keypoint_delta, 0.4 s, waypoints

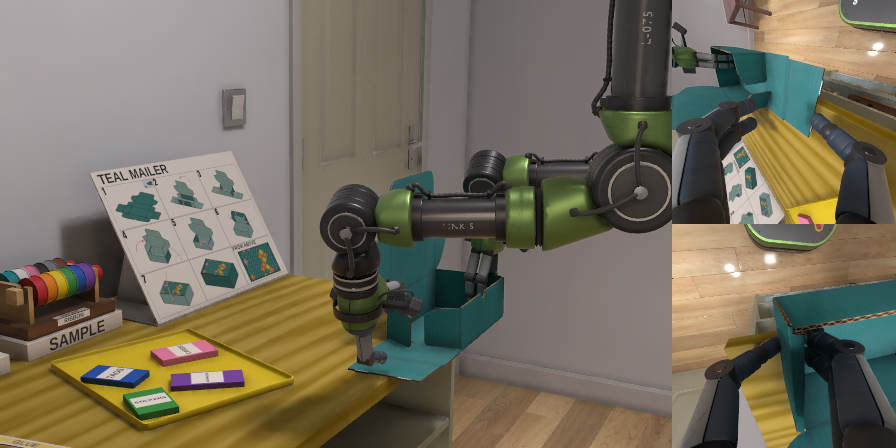R 272 444 1508, -13 98 -14, -48 -18 -86, 4, tips 0 -9 141, 12 12 144, -12 12 145. L 78 399 1179, 35 61 72, -30 79 -53, 58, tips 0 38 145, 12 -37 146, -12 -37 146. Base. Camera 478, 0 20 98, 100 -1 0

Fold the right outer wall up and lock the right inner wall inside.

R501502501496500496500501503t500509496i500490496m500489495 L500499501498504497499497503t500502500i500500500m500500500 B500499500
